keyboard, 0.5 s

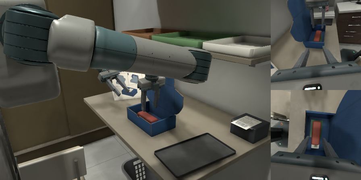R 50 473 1002, -7 98 19, 88 -2 47, 60. L -94 455 1183, 60 57 -56, -69 0 -73, 60. Base. Camera 581, -2 35 94, 100 5 0

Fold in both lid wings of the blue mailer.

R> d50 r50 s90 i16 e4 j7 L> d22 r39 w16
